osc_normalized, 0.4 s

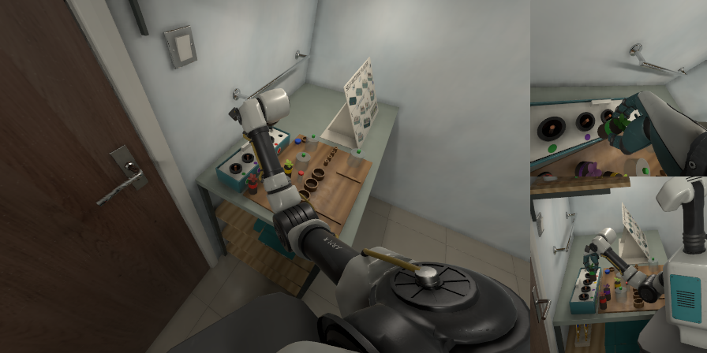R 620 -320 163, 3 -1 -100, 96 -27 3, 26, tips 15 25 124, 24 66 125, 6 66 125, -10 42 56, -22 41 51. Base. Head -28 45. Camera 91 -53 623, 58 -32 -74, -47 -88 2

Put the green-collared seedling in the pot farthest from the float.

[-0.010, 0.049, 0.021, -0.009, -0.001, 0.000, 0.77, 0.000, 0.000, 0.000, 0.000, 0.000, 0.000, 0.000, 0.000, 0.000, 0.000, 0.000, 0.000, 0.000, 0.000, 0.000, -0.049, 0.490, 0.006, 0.000, 0.000]
